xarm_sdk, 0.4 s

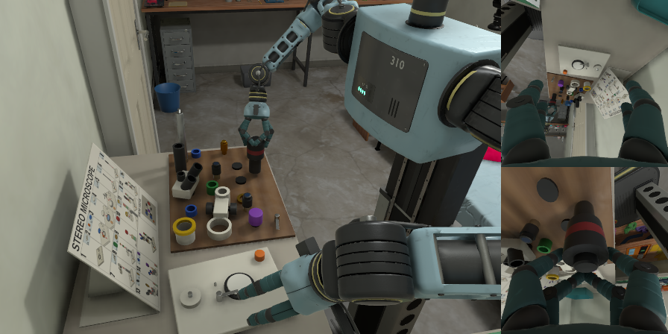R 229 -403 149, 22 45 -87, -89 46 1, 51, tips 18 -32 130, 19 35 131, -19 4 126, -19 -5 126. L 443 273 347, 6 -54 -84, 99 12 0, 112, tips 19 66 131, 19 -66 131, -19 -66 131, -19 66 131. Base. Camera 623 567 811, -29 -75 -59, -93 36 1
right.set_servo_cartesian([229.2, -402.7, 149.1, 179.7, 30.0, -117.4])
right.set_gripper_position(387)
right.move_thumb(18.1, -32.1, 129.9)
right.move_index(18.6, 35.0, 131.2)
right.move_middle(-18.6, 4.4, 126.2)
right.move_ring(-18.6, -4.9, 126.2)
left.set_servo_cartesian([443.4, 272.9, 347.4, -179.8, 33.0, 96.7])
left.set_gripper_position(850)
left.move_thumb(18.6, 66.1, 131.0)
left.move_index(18.6, -66.1, 131.1)
left.move_middle(-18.6, -66.1, 131.0)
left.move_ring(-18.6, 66.1, 131.0)
base.move(0.0, 0.0, 0.0)

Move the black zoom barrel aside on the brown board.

right.set_servo_cartesian([229.5, -403.1, 141.8, 179.6, 29.9, -117.4])
right.set_gripper_position(274)
right.move_thumb(18.3, 3.4, 116.1)
right.move_index(18.6, -19.0, 103.2)
right.move_middle(-18.6, -26.4, 101.9)
right.move_ring(-18.6, 26.0, 101.8)
left.set_servo_cartesian([443.7, 273.0, 347.2, -179.8, 33.1, 96.7])
base.move(-0.2, -0.1, 0.0)
